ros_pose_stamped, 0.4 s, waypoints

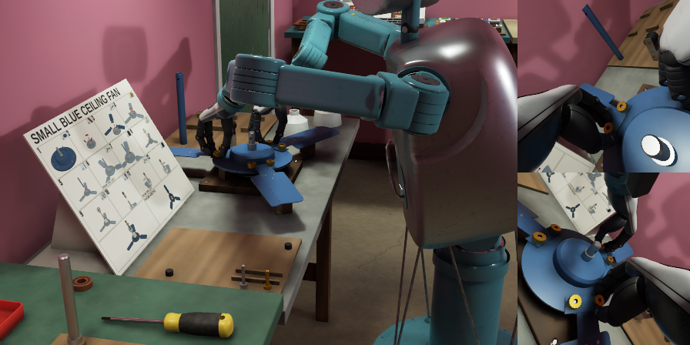R 502 -87 75, 0 -1 -100, 94 34 0, 18, tips 12 30 124, 25 63 125, 6 63 125. L 610 14 75, 0 0 -100, -92 38 0, 20, tips 15 -29 124, 24 -64 125, 6 -64 125. Base. Camera 146 1512 616, 22 -91 -36, -97 -23 -2
right_pose: {position: {x: 0.5023, y: -0.0869, z: 0.0751}, orientation: {x: 0.576, y: 0.818, z: -0.003, w: 0.001}}
right_gripper: {position: 0.0182}
right_thumb: {thumb_x: 0.0116, thumb_y: 0.0300, thumb_z: 0.1237}
right_index: {index_x: 0.0248, index_y: 0.0631, index_z: 0.1251}
right_middle: {middle_x: 0.0064, middle_y: 0.0634, middle_z: 0.1252}
left_pose: {position: {x: 0.6100, y: 0.0139, z: 0.0751}, orientation: {x: 0.555, y: -0.832, z: -0.001, w: 0.001}}
left_gripper: {position: 0.0203}
left_thumb: {thumb_x: 0.0148, thumb_y: -0.0290, thumb_z: 0.1241}
left_index: {index_x: 0.0242, index_y: -0.0643, index_z: 0.1255}
left_middle: {middle_x: 0.0063, middle_y: -0.0643, middle_z: 0.1252}
base: {forward: 0.0000, left: 0.0000, turn_left: 0.000}

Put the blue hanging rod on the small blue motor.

right_pose: {position: {x: 0.5025, y: -0.0873, z: 0.0760}, orientation: {x: 0.476, y: 0.879, z: 0.002, w: 0.000}}
right_gripper: {position: 0.0197}
right_thumb: {thumb_x: 0.0149, thumb_y: 0.0290, thumb_z: 0.1238}
right_index: {index_x: 0.0238, index_y: 0.0641, index_z: 0.1251}
right_middle: {middle_x: 0.0065, middle_y: 0.0640, middle_z: 0.1251}
left_pose: {position: {x: 0.6095, y: 0.0134, z: 0.0761}, orientation: {x: 0.649, y: -0.761, z: 0.000, w: 0.001}}
left_gripper: {position: 0.0200}
left_thumb: {thumb_x: 0.0151, thumb_y: -0.0294, thumb_z: 0.1240}
left_index: {index_x: 0.0243, index_y: -0.0645, index_z: 0.1256}
left_middle: {middle_x: 0.0056, middle_y: -0.0638, middle_z: 0.1250}
